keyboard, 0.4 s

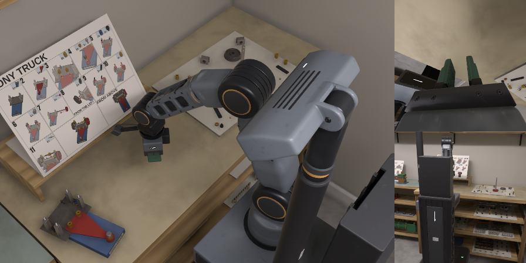R -126 1073 840, 0 100 1, -10 -1 99, 27. Base. Camera 1186, 0 76 65, 100 0 0

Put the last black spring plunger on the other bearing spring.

> d84 f16 w73 e4
